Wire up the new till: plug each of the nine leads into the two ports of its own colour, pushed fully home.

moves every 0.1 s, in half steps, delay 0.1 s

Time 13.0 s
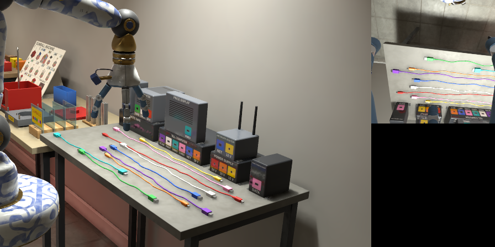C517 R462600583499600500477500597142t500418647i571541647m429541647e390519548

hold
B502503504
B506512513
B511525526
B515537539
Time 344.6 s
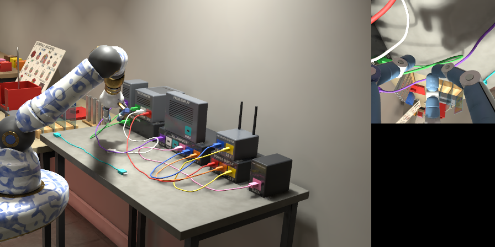C517 R435644726483587546405498470018t500464647i506503645m493503646e447570617

R513516457500462500500
R513516459499462498500
R511516460499462498500
R511516460500462500500
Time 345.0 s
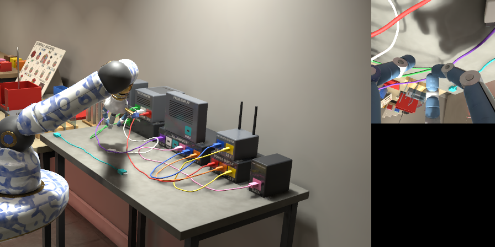C517 R438647716471587540417499444018t500464647i506503645m493503646e454580610

R511516458498462501500
R511516460497462499500
R509516461499462498500
R509516461500462500500
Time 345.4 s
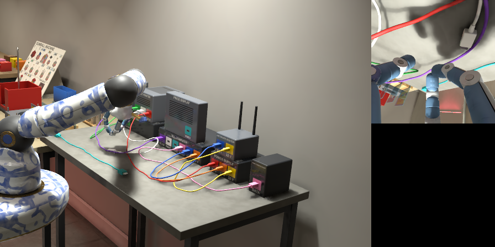C517 R439651707462587530437499422018t500464647i506503645m493503646e458588606

R511516458500462500500
R511516460500464500500
R509516465497468499500
R507520472497472499500
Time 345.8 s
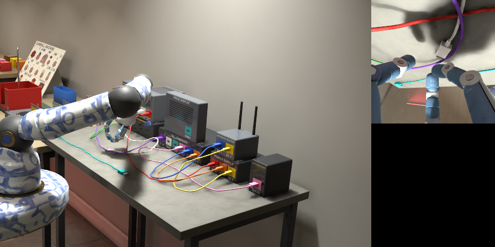C517 R441654698455587520460500408018t500464647i506503645m493503646e461594604

R504526482500482500500
R503528490500490500500
R501518496
R500506500
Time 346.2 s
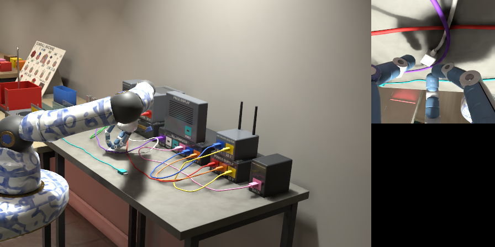C517 R442660695453587515469500405018t500464647i506503645m493503646e462598604

hold
hold
R503490501e501504502
R510482505500498500500
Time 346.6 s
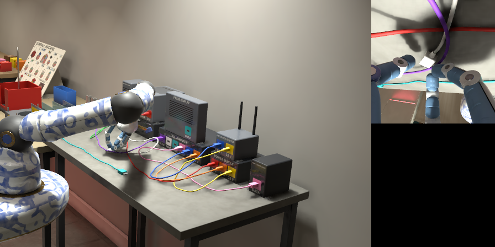C517 R442659695453587515469500405018t500464647i506503645m493503646e462598605

R523488511499492498500
R531498515499490498500
R525510510e507520519
R512516504500498500500e507524508
